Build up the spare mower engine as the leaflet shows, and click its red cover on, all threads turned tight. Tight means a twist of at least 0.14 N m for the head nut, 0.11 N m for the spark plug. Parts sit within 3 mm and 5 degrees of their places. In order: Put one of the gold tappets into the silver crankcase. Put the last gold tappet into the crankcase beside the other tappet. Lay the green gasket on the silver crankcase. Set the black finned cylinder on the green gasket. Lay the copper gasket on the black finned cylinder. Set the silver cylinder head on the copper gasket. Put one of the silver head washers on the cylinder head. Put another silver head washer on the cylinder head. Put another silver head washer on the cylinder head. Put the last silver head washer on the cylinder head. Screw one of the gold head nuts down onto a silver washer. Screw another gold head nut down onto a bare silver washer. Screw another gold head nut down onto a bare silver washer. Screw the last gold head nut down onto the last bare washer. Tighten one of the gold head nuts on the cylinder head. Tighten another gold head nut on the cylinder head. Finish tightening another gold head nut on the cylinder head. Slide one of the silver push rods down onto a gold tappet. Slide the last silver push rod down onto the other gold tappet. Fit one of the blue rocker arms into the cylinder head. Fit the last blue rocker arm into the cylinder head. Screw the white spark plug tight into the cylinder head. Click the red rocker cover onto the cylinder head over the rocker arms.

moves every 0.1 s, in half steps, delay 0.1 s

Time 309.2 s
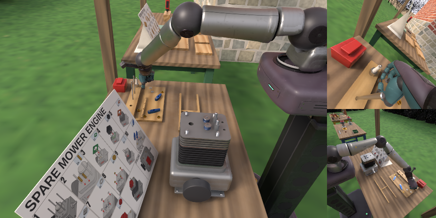C536 R477647509500600500500500600002t518534607i519558608m506544565r490542557l478541552e520539426

hold
hold
R505470496
R505440489
R510408472
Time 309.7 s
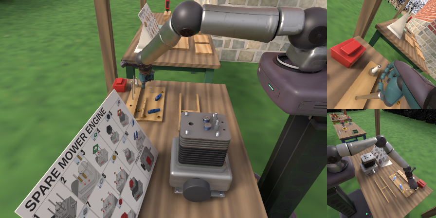C536 R477645509500600500500500600003t518534607i519558608m506545563r490542556l478542551e520538426

R516392453
R525390430500502500500
R529398410
R535410395
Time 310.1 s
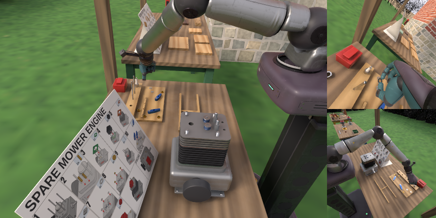C536 R479629501499600501501499600003t518534607i519558608m506545563r490542556l478542551e521523418

R538422387498502499500e536412403
R541434379e541422399
R541442375498502499500e547432399
R544450372
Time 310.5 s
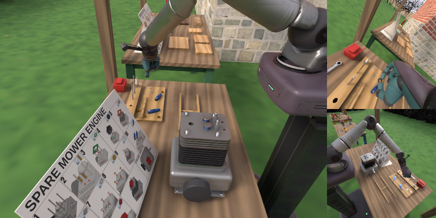C536 R485616483499600500502500600003t518534607i519558608m506545563r490542556l478542551e526508402

R544456372
R543462369500502500500
R543466369
R544470367498504499500
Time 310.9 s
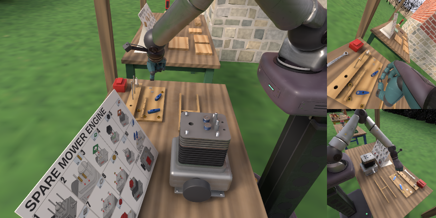C536 R491609462499600500502500600003t518534607i519558608m506545563r490542556l478542551e535500385

R544474367
R544476367
R544478367
R544478367500502500500
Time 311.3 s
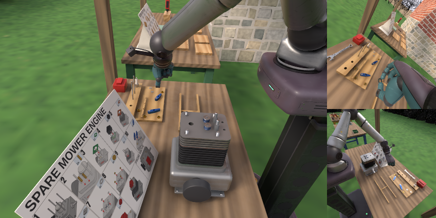C536 R498605440499600500504500600003t518534607i519558608m506545563r490542556l478542551e547495369

R544480367
R544480367
R544480367
R545480366498502499500
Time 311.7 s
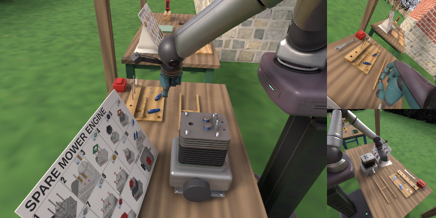C536 R505602418499600500505500600003t518534607i519558608m506545563r490542556l478542551e562492357

R545480366
R545480366498502499500
R544480367
R544482367500502500500
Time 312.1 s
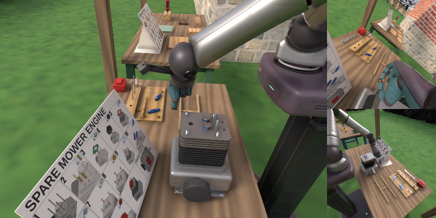C536 R511599399499600500506500600003t518534607i519558608m506545563r490542556l478542551e576490350

R543482369500502500500
R541486379
R535492398
R526506432498502499500
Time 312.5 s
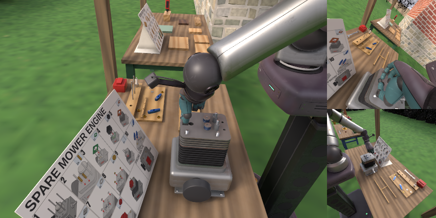C536 R518596376499600501507500600003t518534607i519558608m506545563r490542556l478542551e588490345

R514516466
R505516489
hold
hold
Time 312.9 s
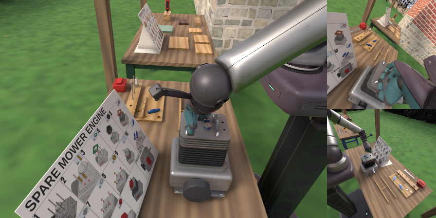C536 R520598369499600500507500600003t518534607i519558608m506545563r490542556l478542551e591491344

hold
hold
hold
hold
R502500504
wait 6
R502502504
R502506504
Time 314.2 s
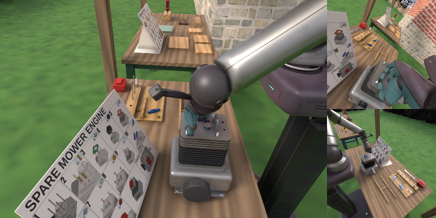C536 R520598369499600500507500600003t518534607i519558608m506545563r490542556l478542551e591491344

R502512504
R500514503
R500516503
R500516503
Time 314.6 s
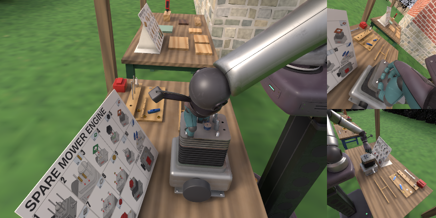C536 R520600370500600500507500600003t518534607i519558608m506545563r490542556l478542551e590492343

hold
hold
hold
hold
Rt500503499i500497499
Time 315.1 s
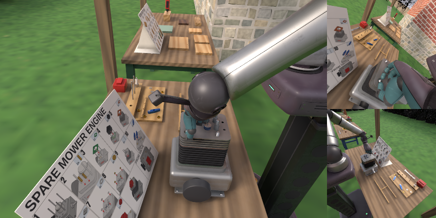C536 R520602370499600500507500600003t518534607i519558608m506545563r490542556l478542551e589494342

Rt500501500i500499500
Rt500498500i500502500
Rt500495500i500505500
hold
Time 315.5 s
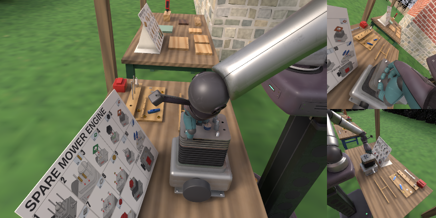C536 R520602370499600500507500600004t518533607i519559608m506545563r490542556l478542551e589494342

Rt500497500i499504500m500499505r500500503l500498504
Rm500498507r500499503l500499503
Rm500498507r500498507l501498506
R502494501i500501500m500500506r500500504
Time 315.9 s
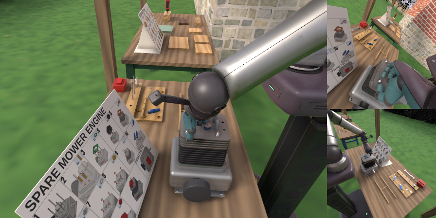C536 R520602370499600500507500600009t518529607i518564608m506543567r490542558l478540553e589494342

R502486501m500501504r500499503l500500503
R502474501m500501503r500500502l500500502
R503462502l500500502
R503462502r500500502
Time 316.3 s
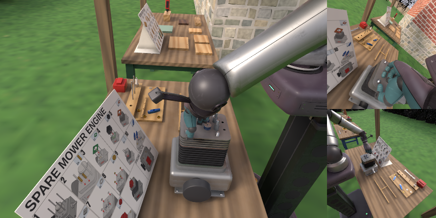C536 R520600370499600500507500600010t518529607i518565608m506543574r490541563l478540558e590493343

R503474502r500500502
R502486501l501500501
Rr500500502
hold
